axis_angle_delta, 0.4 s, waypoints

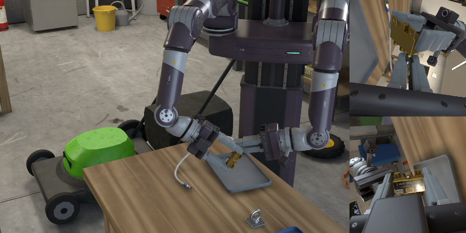R 523 -72 105, -2 85 -53, 17 -52 -84, 54. L 472 -62 118, 4 -97 -23, 7 -23 97, 11. Camera 1724 68 818, -87 -22 -43, -24 97 -2

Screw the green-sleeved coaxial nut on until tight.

right position: 0.0 0.0 0.0; rotation: 0.45 -0.74 0.51 0.1; gripper: 4.4
left position: -0.1 0.0 0.1; rotation: 0.72 0.53 0.44 0.8; gripper: 0.0
